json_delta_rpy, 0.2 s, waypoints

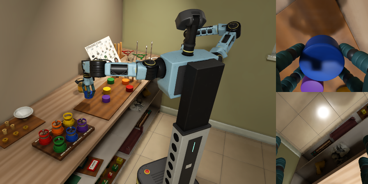R 394 -264 284, 0 0 -100, 0 100 0, 112, tips 19 -66 131, 19 66 131, -19 66 131, -19 -66 131. L 461 489 105, 1 0 -100, 98 17 1, 45, tips 19 30 131, 19 -31 131, -19 -29 131, -19 29 131. Base. Camera -860 782 927, 76 -40 -51, -43 -90 6

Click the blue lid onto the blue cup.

{"right": {"position": {"x": -0.2, "y": 0.2, "z": 0.2}, "rotation": {"roll": 0.0, "pitch": -0.1, "yaw": 0.0}}, "left": {"position": {"x": -48.2, "y": 27.7, "z": 41.2}, "rotation": {"roll": -0.1, "pitch": 0.4, "yaw": 0.0}, "grip": 0.27, "thumb": {"thumb_x": -0.5, "thumb_y": -22.8, "thumb_z": -6.7}, "index": {"index_x": 0.0, "index_y": 36.1, "index_z": -13.9}, "middle": {"middle_x": 0.0, "middle_y": 34.9, "middle_z": -13.9}, "ring": {"ring_x": 0.0, "ring_y": -34.0, "ring_z": -13.8}}, "base": {"forward": 0.0, "left": -0.1, "turn_left": 0.0}}
